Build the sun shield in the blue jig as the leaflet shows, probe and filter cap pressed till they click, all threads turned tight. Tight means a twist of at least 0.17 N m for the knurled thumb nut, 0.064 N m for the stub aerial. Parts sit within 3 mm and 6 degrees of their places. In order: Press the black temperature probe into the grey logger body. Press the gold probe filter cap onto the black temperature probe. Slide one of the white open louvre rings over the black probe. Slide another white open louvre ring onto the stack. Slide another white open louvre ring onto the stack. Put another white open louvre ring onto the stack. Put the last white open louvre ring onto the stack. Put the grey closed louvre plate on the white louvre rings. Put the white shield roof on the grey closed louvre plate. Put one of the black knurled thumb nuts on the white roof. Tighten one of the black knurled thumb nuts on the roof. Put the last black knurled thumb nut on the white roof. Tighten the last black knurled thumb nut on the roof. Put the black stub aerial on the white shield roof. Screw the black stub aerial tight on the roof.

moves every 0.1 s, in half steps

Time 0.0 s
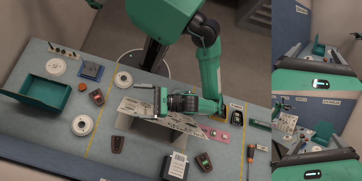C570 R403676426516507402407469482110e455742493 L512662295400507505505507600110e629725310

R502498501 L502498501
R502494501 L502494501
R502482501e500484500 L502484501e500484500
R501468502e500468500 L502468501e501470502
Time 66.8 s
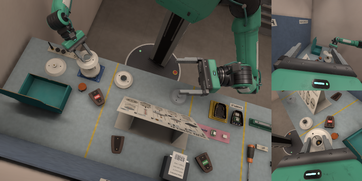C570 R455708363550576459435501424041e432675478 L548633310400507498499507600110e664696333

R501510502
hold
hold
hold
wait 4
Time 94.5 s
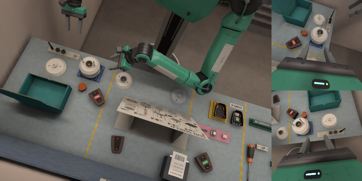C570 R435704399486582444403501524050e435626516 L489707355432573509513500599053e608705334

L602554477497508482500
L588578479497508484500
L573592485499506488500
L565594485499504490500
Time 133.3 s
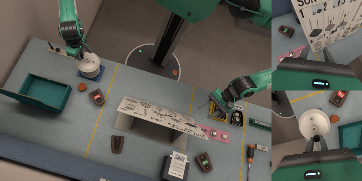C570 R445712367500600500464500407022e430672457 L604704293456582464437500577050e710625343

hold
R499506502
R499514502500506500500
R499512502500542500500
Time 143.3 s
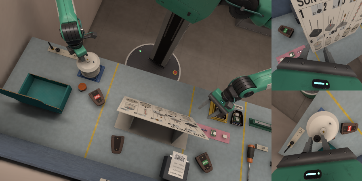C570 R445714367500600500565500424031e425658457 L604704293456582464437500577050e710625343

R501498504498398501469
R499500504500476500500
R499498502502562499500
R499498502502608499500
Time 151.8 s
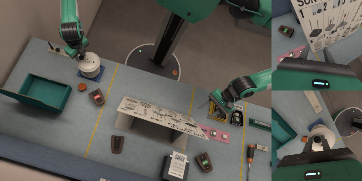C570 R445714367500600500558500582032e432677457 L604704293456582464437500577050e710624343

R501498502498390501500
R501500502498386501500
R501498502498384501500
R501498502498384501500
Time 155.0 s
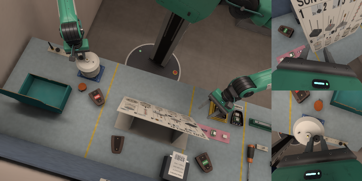C570 R445714367500600500401500483023e428666458 L604704293456582464437500577050e710624343

R501498502502616499500
R501498502502614499500e505512496
R501498502500614500500
R499498502500616500500
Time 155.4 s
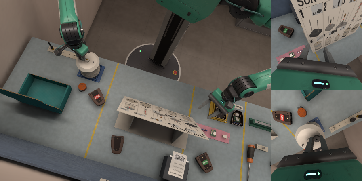C570 R445714367500600500421500561023e429669458 L604704293456582464437500577050e710624343

R499498502502616499500
R499498502502616499500
R499498502502614499500
R499498502502614499500
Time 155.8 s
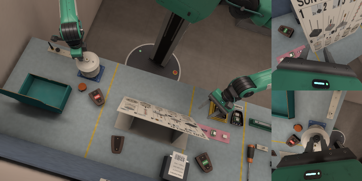C570 R446714367501600500492500600023e431673458 L604704293456582464437500577050e710624343

R499498502502614501500
R499498502502608501500
R499498504500570500500
R499498504500528500500
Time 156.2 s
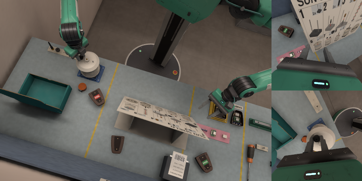C570 R445714367500600500566500575023e433677457 L604704293456582464437500577050e710624343

hold
hold
R501498502500454500510
R501498502498406501508
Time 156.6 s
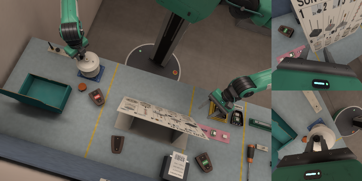C570 R445714367500600500559500581029e432677457 L604704293456582464437500577050e710624343

R501498504498384501500
R501498504498384501500
R501498502498384501500
R501498502498384501500
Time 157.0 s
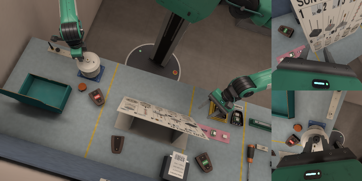C570 R445714367500600500490500600031e430672458 L604704293456582464437500577050e710624343

R501498502498384501500
R501498502498384501500
R501498502498384501500
R499498502498384501500
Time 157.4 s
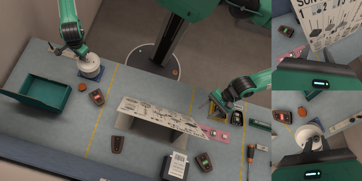C570 R445714367500600500414500551031e428668457 L604704293456582464437500577050e710625343

R501498502498384499500
R501500502498384499500
R501498504498384501500
R501498502498384501500
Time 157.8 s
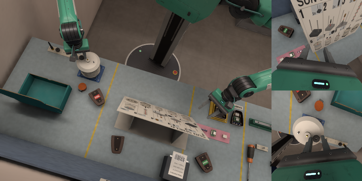C570 R445714367500600500404500471031e427664458 L604704293456582464437500577050e710625343

R501498502498384501500
R501498502498384501500
R501498504498384501500
R501498502498384501500
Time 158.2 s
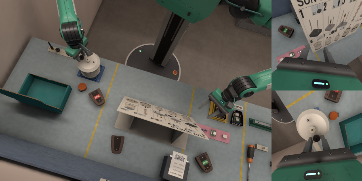C570 R445714367500600500457500409031e426661458 L604704293456582464437500577050e710624343

R501500502498384501500
R499498502500386500500
R501498502500386500500
R501498502498384501500
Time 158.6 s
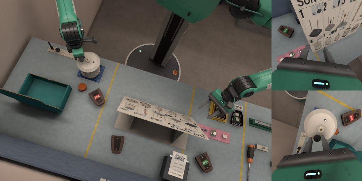C570 R445714367500600500538500407031e425659457 L604704293456582464437500577050e710624343

R501498502498384499500
R501498504500398500469
R499500504500476500500
R499500502500560500500
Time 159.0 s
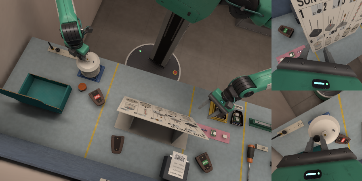C570 R446714367500600500583500444023e425657457 L604704293456582464437500577050e710624343

R499500502500606500500
R499500502502616499500
R499500502502616499500
R499498502502616499500
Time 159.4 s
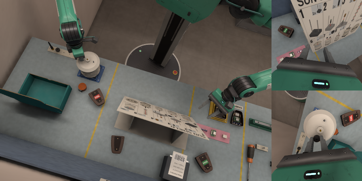C570 R446714367500600500529500404023e425660457 L604704293456582464437500577050e710625343

R499500502502614499500
R499500502502614499500
R499500502502616499500
R501500502502616499500e503508495
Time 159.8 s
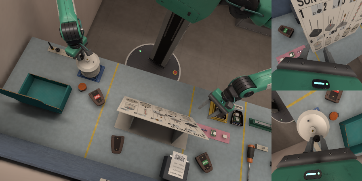C570 R445714367500600499440500420023e426663458 L604704293455582464437500577050e710625343

R501500502502616499500
R501500502502614499500
R499500502502616499500
R499500502502616499500
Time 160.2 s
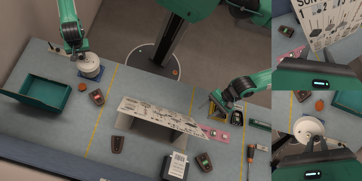C570 R446714367500600500401500489023e427665458 L604704293456582464437500577050e710625343

R499500502501616498500
R499500502502616499500
R501500502500616500500
R501498502500616500500
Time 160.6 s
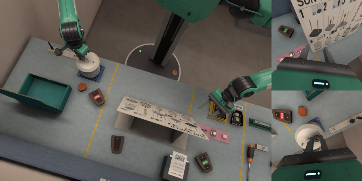C570 R446714367500600500418500558023e428668458 L604704293456582464437500577050e710625343

R499498502500616500500
R498498501502616499500
R498498501502618499500
R499498502500612500500
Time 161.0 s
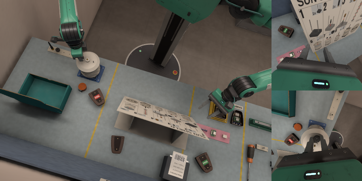C570 R445714367500600500496500600024e430672457 L604704293456582464437500577050e710625343

R499498504500572500500
R501498502500528500500
hold
hold
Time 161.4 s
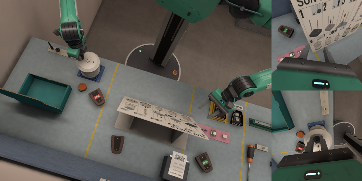C570 R445714367500600500528500596022e431674457 L604703293456582464437500577050e710625343

R502498501500530500500
R502498501500562500500
R501498502500578500500
R501498502500576500500
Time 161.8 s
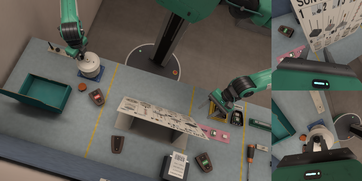C570 R445714367500600500558500581022e432676457 L604704293456582464437500577050e710625343

R500498500500552500500
hold
hold
hold
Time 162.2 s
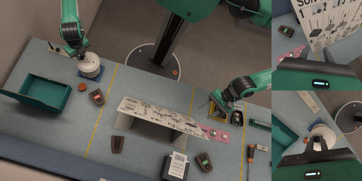C570 R446714367500600500574500567023e433678457 L604704293456582464437500577050e710625343

R499500502500502500510
R499500502500502500508
hold
R501498502
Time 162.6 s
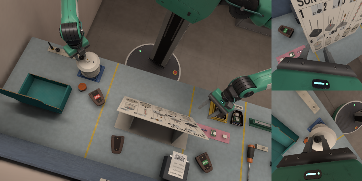C570 R445714367500600500575500566031e433678457 L604704293456582464437500577050e710625343

R497482505
R488456510498496501500
R467448524498488501503
R442468544500478500500
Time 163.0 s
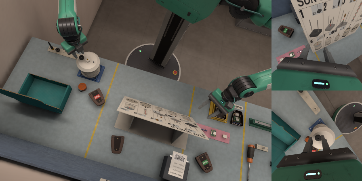C570 R443708369500600499572501569033e431674459 L604704293455582464437500577050e710625343

R419492559500470500500
R408510564500466500500
R410530562500468500500
R417552557500470500500
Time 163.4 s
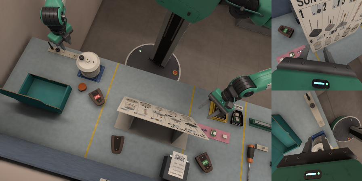C570 R425709381500600500555500583034e428668473 L603703293456582464437500577050e710624343

R426568553498472501500
R435580548498474501500
R440584544500478500500
R443584540500478500500
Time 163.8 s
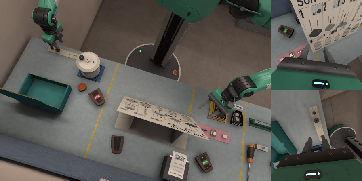C570 R410725391501600500538500592034e429667482 L604703293456582464437500577050e710625343

R450572535498482501500
R462554528499486502500
R476532519501492502500
R492512509
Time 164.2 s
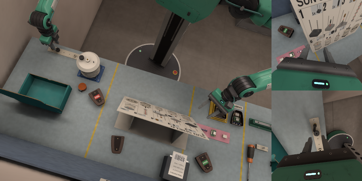C570 R401737397500600500528500596034e430668484 L603703293456582464437500577050e710625343

R499502502
hold
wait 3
R502496501
hold
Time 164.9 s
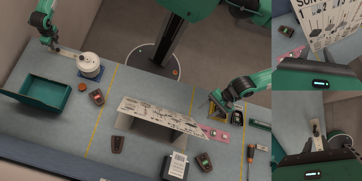C570 R401738397500600500528500596034e430669484 L603703293456582464437500577050e710625343

R502498501
hold
hold
R502522499498498501500
R501546498
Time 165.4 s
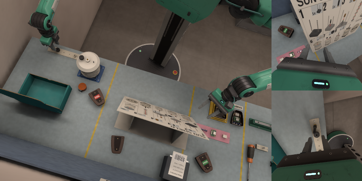C570 R401741397500600500527500596034e430669484 L603703293456582464437500577050e710625343

R502552499
R500540500
R501520502
hold
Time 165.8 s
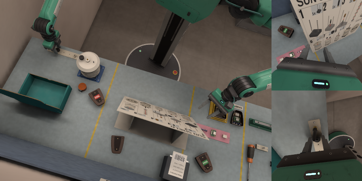C570 R401748396500600500527500596034e432673482 L603704293456582464437500577050e710625343

hold
hold
R500498500500500500466
hold
hold
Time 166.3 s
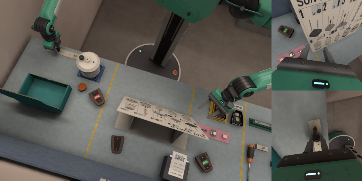C570 R401748396500600500527500596024e432673482 L603704293456582464437500577050e710625343

hold
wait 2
R501472502
R502444501
R507430494500496500500
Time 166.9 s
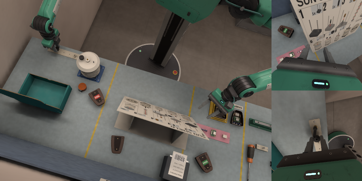C570 R401743396500600500527500596024e431671483 L603704293456582464437500577050e710625343

R514434483500492500500
R524442468500486500500
R532446453500482500500
R544446437500476500500
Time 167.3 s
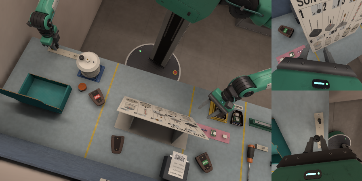C570 R406730390500600499519501598024e429668480 L603703293456582464437500577050e710625343

R550440429500472500500
R557438425500470500500
R560438426500468500500
R570442432500464500500
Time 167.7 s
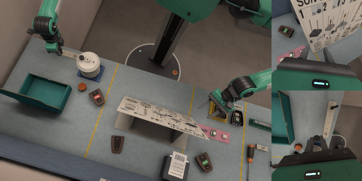C570 R417718374500600500497500600024e429669466 L603704293456582464437500577050e710625343

R576448440500462500500
R584458453498462501500
R590466466498462501500
R594476481499460498500
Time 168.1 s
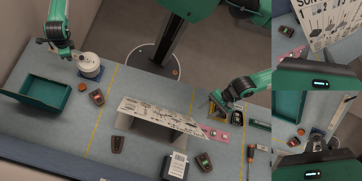C570 R434709363499600499470500595024e429670455 L604704293456582464437500577050e710625343

R595484491499460498500
R596492499500462500500
R591496505500464500500
R575498507500472500500e501496483
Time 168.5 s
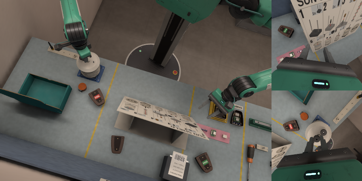C570 R454707362499600500445500583024e431672450 L604704293456582464437500577050e710624343

R554500507499480498500e494482487
R529498506499490498500e494484493
hold
hold
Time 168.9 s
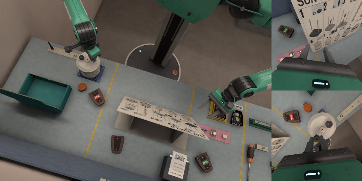C570 R461707363500600500438500578024e430669448 L604704293456582464437500577050e710625343

R499500502500500500500
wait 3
R499500502
hold
hold
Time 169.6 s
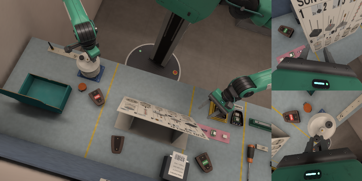C570 R461708362500600500437500578024e430669448 L604704293456582464437500577050e710625343

hold
R502506501
R504512501500498500500
R504516501
R501514502
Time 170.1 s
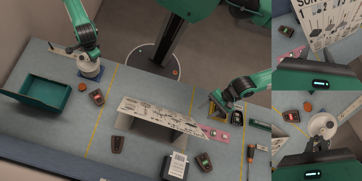C570 R462710362500600500437500577024e430670448 L604704293456582464437500577050e710625343

R501512504
R499510504
R499508502
hold
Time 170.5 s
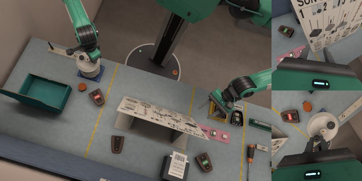C570 R462712362500600500437500577024e431671449 L604704293456582464437500577050e710625343

hold
hold
R501506502
R501512502500508500500
R501510504500546500500
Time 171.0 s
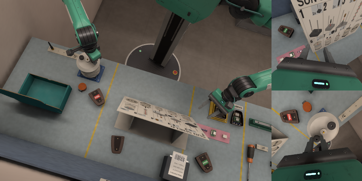C570 R462714362500600500438500579024e431672449 L604704293456582464437500577050e710625343

R499504504500586500500
R499504502502608499500
R499504504502612499500
R499504504502612499500
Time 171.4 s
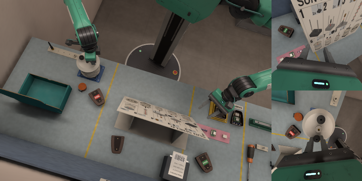C570 R462714362500600499502501600024e433676449 L604704293455582464437500577050e710625343

R499504502502606499500
R499504502502570499500
R499504504502530499500
hold
